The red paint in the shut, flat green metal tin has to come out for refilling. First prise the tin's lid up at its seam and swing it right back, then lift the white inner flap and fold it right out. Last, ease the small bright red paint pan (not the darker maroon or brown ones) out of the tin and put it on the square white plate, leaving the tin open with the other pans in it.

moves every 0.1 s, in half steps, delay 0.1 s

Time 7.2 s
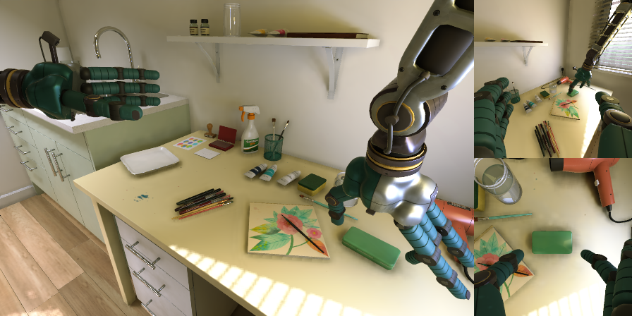C527 R582608357522595522570500429140t500414732i537661709m500582735r463661709e552430282 L443538395599510513513501401202t500620732i537383734m500383734r463383734e330421380

R501508501
R503504500500498500500
hold
R500498497500500500500
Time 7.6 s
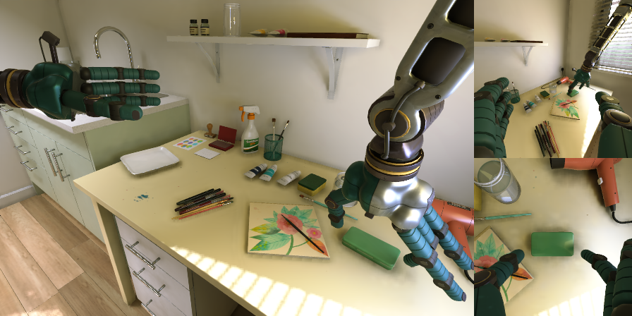C527 R582611358522595522571500430139t500414732i537661709m500582735r463661709e552432283 L443538394599510513513501401202t500620732i537383734m500383734r463383734e330421380

hold
hold
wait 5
R500500497
R500504497
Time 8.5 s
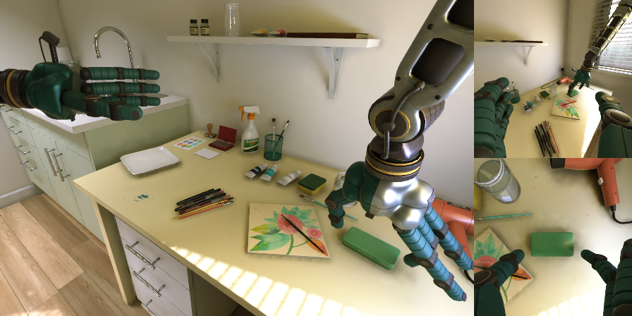C527 R582611358522595522571500429139t500414732i537661709m500582735r463661709e552432283 L443538394599510513513501401202t500620732i537383734m500383734r463383734e330421380

R500506497
R497508497
R497508497
R499508499
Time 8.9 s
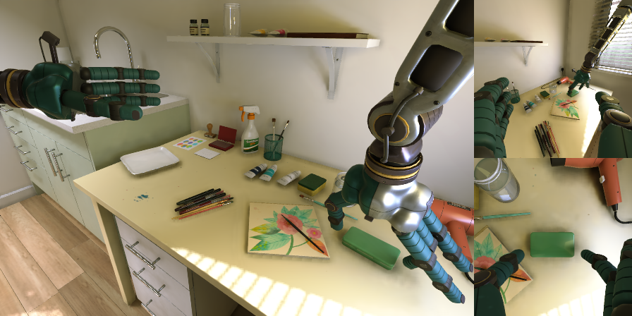C527 R582613358522595521571500430139t500414732i537661709m500582735r463661709e553434284 L443538394599510513513501401202t500620732i537383734m500383734r463383734e330421380

R500508497
R500508497
R500506497
R500506497
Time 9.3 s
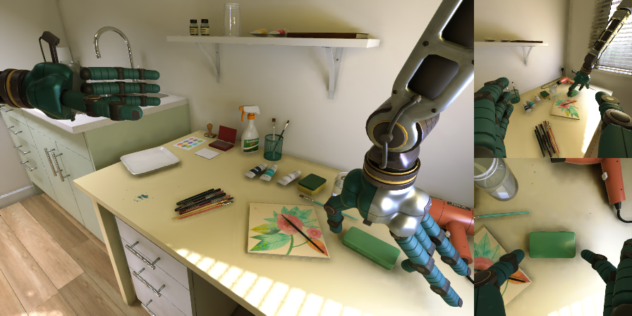C527 R582615358522595521571500430139t500414732i537661709m500582735r463661709e553436285 L443538394599510513513501401202t500620732i537383734m500383734r463383734e330421380

R500508497
R499508499e507518499
R499508499e507518499
R500508497e504518504
